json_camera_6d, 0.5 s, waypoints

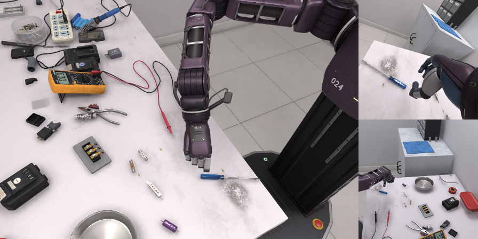R 66 103 675, 12 62 77, -1 78 -63, 15, tips 14 20 90, 14 59 91, 6 37 62, -8 34 56, -18 33 50. Camera 1437, 7 -63 -77
{"arm": {"position": [0.066, 0.103, 0.675], "rotation": [0.993, -0.071, -0.100, -0.008, 0.778, -0.628], "gripper": 0.015, "thumb": [0.014, 0.020, 0.090], "index": [0.014, 0.059, 0.091], "middle": [0.006, 0.037, 0.062], "ring": [-0.008, 0.034, 0.056], "little": [-0.018, 0.033, 0.050]}}

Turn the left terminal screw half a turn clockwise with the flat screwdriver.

{"arm": {"position": [0.090, 0.121, 0.698], "rotation": [0.992, -0.064, -0.106, -0.017, 0.777, -0.629], "gripper": 0.015, "thumb": [0.014, 0.020, 0.091], "index": [0.014, 0.059, 0.091], "middle": [0.006, 0.037, 0.063], "ring": [-0.009, 0.034, 0.056], "little": [-0.018, 0.034, 0.050]}}
